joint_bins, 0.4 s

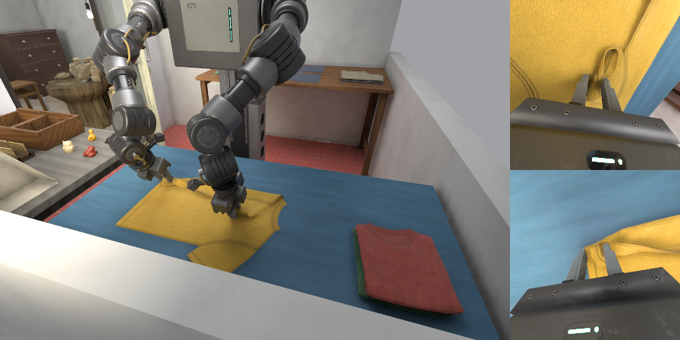R joints 79 -14 -138 46 -65 51 -31, 460 -50 28, -54 -2 -84, -4 100 0, 31. L joints 82 14 -126 58 -66 28 48, 530 241 25, -34 -1 -94, -94 -4 34, 24. Torso joints 774. Base. Camera 1040 496 527, -79 -29 -54, -34 94 -1

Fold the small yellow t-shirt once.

128 128 126 126 129 130 127 71 128 129 129 130 129 125 130 56 128 128 128 128
